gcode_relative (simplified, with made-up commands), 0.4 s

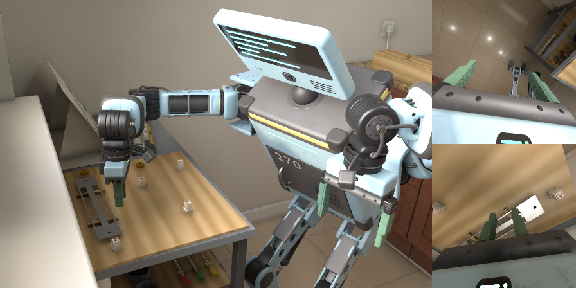R 583 -229 78, 0 0 -100, 64 77 0, 31. L 420 323 230, 0 0 -100, 0 -100 0, 110. Base. Camera 1056 626 697, -62 -66 -43, -74 68 3

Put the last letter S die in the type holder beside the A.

T1 G91 G1 X60.8 Y77.5 Z-3.0 A0.0 B0.0 C17.8 S31.0
